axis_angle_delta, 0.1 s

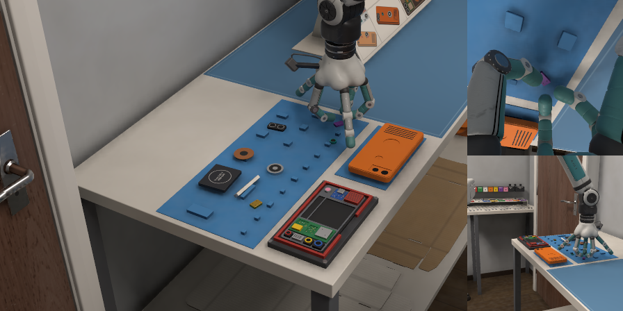R 621 -30 16, -1 0 -100, -41 -91 0, 22, tips 0 -19 133, 112 -36 129, 11 15 133, -11 16 133, -113 -37 129. Base. Camera -211 1068 874, 60 -57 -57, -72 -69 -6

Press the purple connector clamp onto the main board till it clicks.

position: -0.1 0.3 -1.0; rotation: -0.34 -0.59 0.73 0.7; gripper: 2.2; thumb: 0.0 0.1 0.0; index: 0.0 0.0 0.0; middle: 0.0 0.0 0.0; ring: 0.0 0.0 0.0; little: 0.1 0.0 0.0
